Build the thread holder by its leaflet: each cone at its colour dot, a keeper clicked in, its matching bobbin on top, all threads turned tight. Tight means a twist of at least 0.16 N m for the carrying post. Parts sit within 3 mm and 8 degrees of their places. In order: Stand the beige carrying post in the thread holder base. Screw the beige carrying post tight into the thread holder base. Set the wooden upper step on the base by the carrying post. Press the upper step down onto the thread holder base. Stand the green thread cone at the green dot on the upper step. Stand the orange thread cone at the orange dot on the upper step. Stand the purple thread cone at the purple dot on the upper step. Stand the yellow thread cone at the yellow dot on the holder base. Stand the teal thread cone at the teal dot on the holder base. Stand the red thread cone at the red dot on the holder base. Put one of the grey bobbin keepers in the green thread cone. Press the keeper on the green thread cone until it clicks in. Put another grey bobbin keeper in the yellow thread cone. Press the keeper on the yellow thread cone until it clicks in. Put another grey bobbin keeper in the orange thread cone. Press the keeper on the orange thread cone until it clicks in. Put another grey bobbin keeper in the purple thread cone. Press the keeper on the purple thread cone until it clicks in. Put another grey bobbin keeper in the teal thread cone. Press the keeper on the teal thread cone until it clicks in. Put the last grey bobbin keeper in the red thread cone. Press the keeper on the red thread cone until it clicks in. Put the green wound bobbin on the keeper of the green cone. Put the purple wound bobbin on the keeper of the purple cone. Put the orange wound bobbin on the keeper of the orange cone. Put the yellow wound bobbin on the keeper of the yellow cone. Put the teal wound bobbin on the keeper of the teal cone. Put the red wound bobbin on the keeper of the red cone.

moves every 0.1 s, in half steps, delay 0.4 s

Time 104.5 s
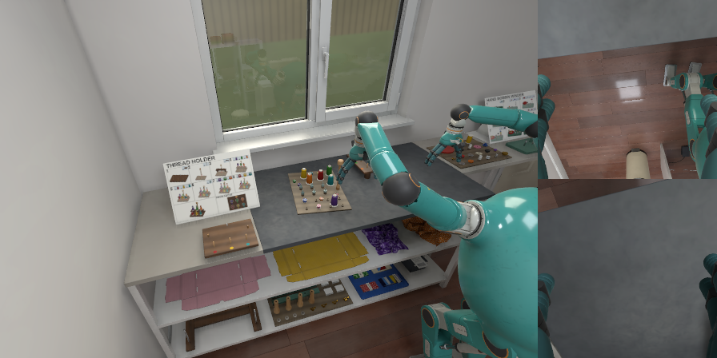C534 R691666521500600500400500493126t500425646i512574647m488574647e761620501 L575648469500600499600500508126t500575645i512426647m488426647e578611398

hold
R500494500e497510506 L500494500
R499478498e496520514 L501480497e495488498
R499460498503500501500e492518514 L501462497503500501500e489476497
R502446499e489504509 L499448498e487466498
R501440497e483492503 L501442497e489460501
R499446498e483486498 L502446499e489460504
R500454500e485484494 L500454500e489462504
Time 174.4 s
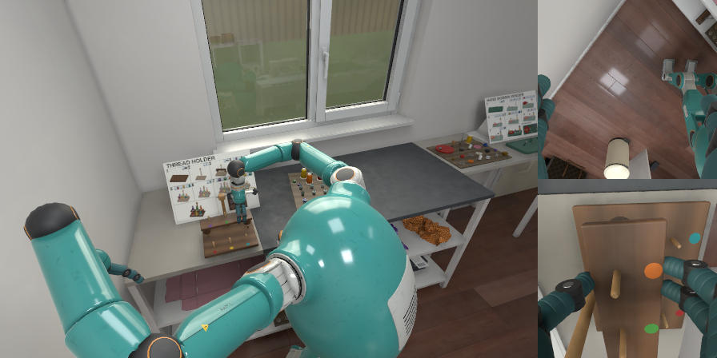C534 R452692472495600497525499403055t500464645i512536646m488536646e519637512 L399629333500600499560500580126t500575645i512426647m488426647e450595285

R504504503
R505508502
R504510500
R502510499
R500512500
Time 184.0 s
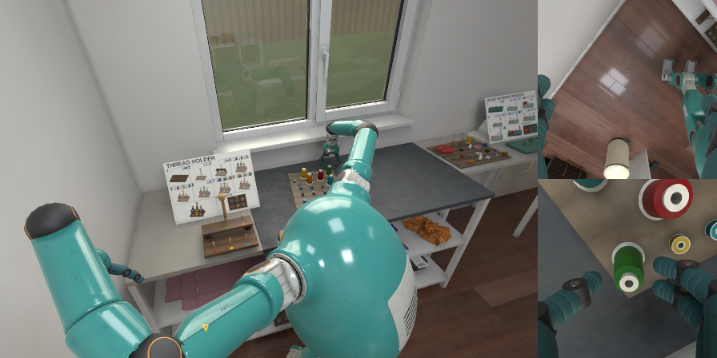C534 R572703580500600500410500543044t500469646i512530647m488530647e591622511 L399629333500600500560500580126t500575645i512426647m488426647e450595285

Rt500506500i500495500
Rt500506500i500495500m500494500
Rt500506500i500495500m500494500
Rt500506500i500495500m500494500
Rt500506500i500495500m500494500
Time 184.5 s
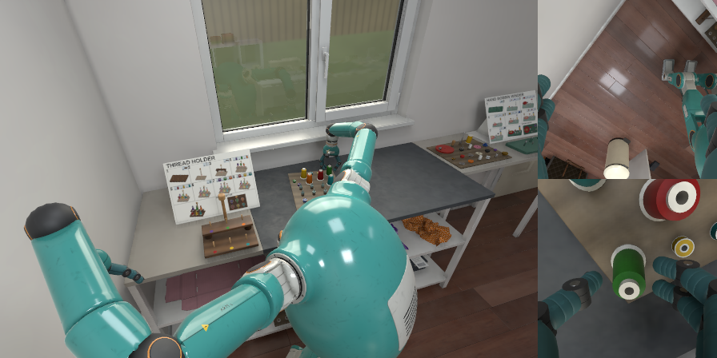C534 R572704580500600500410500543043t500470646i512529647m488529647e591623511 L399629333500600500560500580126t500575645i512426647m488426647e450595285

Rt500506500i500495500m500494500
Rt500501500i500495500m500499500
Rt500504498i500498499m500497498
Rt500511496i500494498m500492497
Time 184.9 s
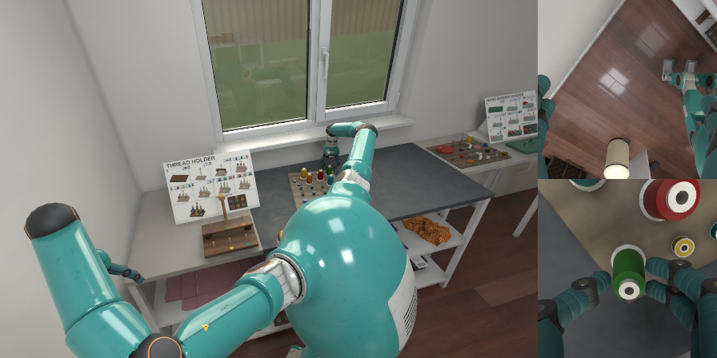C534 R572704580500600500410500543028t500478646i512523647m488522647e591623511 L399629333500600500560500580126t500575645i512426647m488426647e450595285

Rt500517493i500490496m500487496
Rt500518493i500488496m500486496
R499496498m500486495
R499478498i500488496
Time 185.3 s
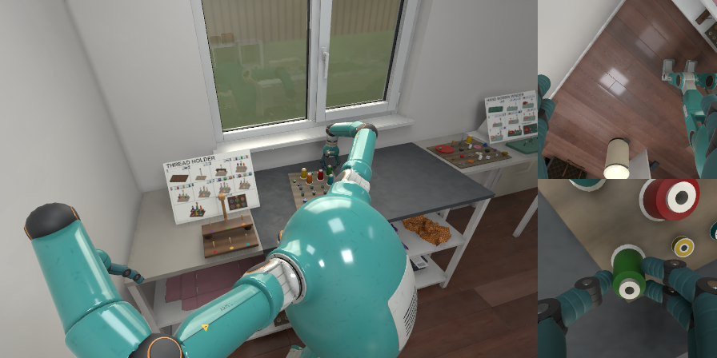C534 R572704580500600500410500543024t500479646i512520647m488520647e591623511 L399629333500600500560500580126t500575645i512426647m488426647e450595285

R496452497498498501500t500516494
R490422485498492501500
R481402469500488500500
R468402447500484500500
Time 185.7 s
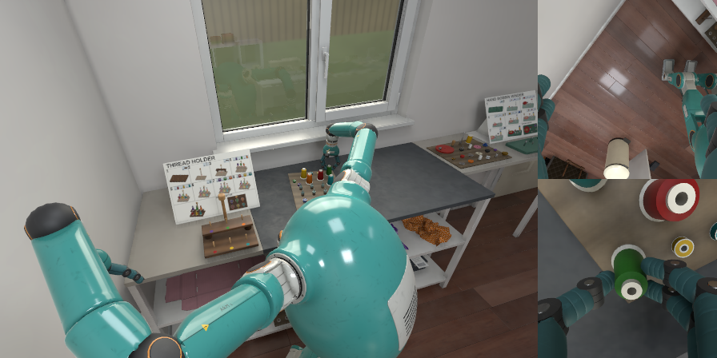C534 R572704580500600500410500543021t500482645i512520646m488520647e591623511 L399629333500600500560500580126t500575645i512426647m488426647e450595285

R453414428500482500500
R444434412500480500500
R438452401498478501500
R436470396498476501500
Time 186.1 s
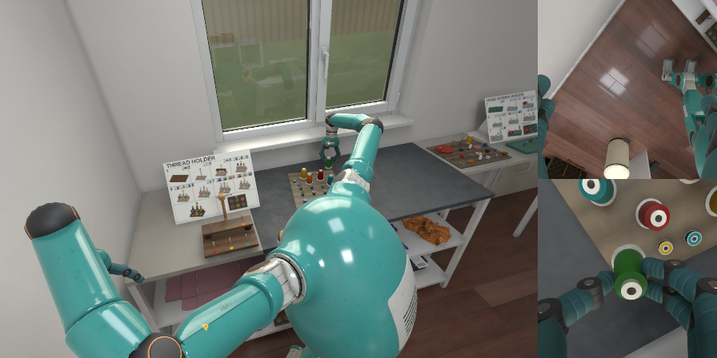C534 R569686575500600500407500537021t500482645i512520646m488520647e595615508 L399629333500600500560500580126t500575645i512426647m488426647e450595285

R432482394498474501500
R429490393498472501500e514490481
R429494393497472502500
R426498395497472502500
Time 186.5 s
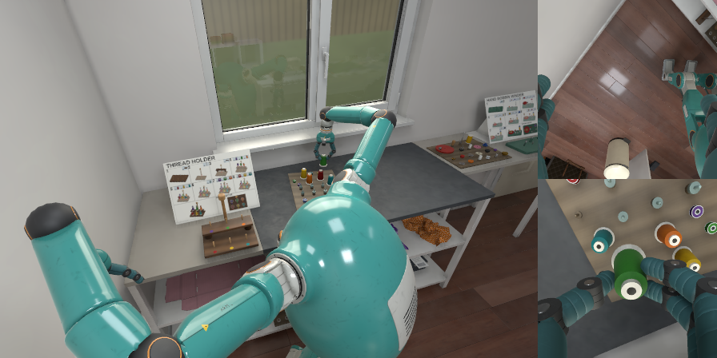C534 R557673556500600501403500523021t500482645i512520646m488520647e601604498 L399629333500600499560500580126t500575645i512426647m488426647e450595285

R420498398497470502500
R414498403498468501500
R410498408498468501500
R404498414498470501500
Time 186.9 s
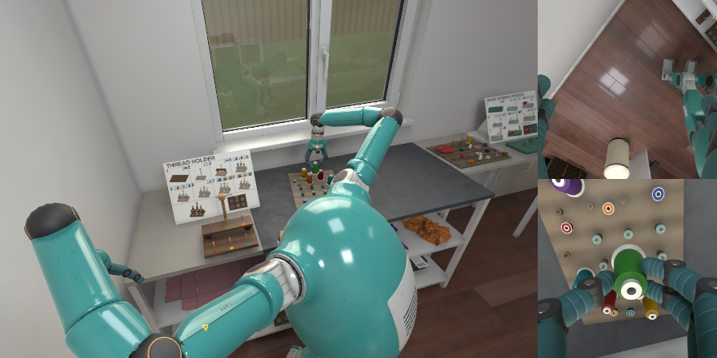C534 R542671533500600501400500502021t500482645i512520646m488520647e605600493 L399629333500600499560500580126t500575645i512426647m488426647e450595285

R403498419498470501500
R398498424497470502500e394578577
R394498428498470501500e374572565
R391498435498470501500
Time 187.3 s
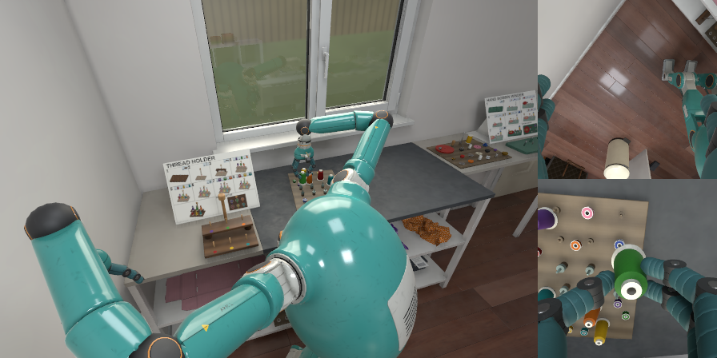C534 R524671512500600500402500479021t500482645i512520646m488520647e599605500 L399629333500600500560500580126t500575645i512426647m488426647e450595285

R387498441498470501500
R385496445499472503500
R382498449501474502500e360516495
R383500453500476500500e371498482
